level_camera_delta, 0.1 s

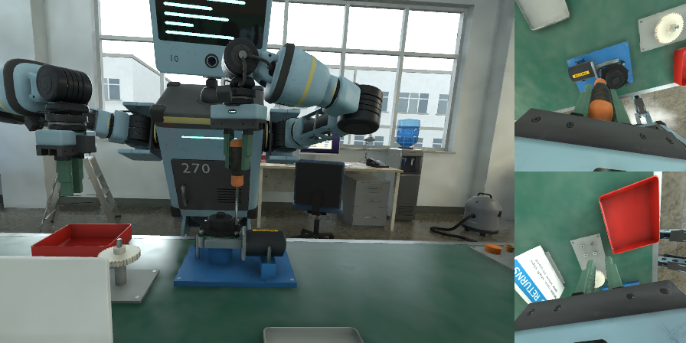R -384 131 535, 0 100 0, -3 1 100, 19. L -40 67 552, 1 100 0, -89 1 45, 29. Base. Camera 318, 1 15 99, 100 -4 0

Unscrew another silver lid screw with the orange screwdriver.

R500500500 L500504501501511500471 B500500500
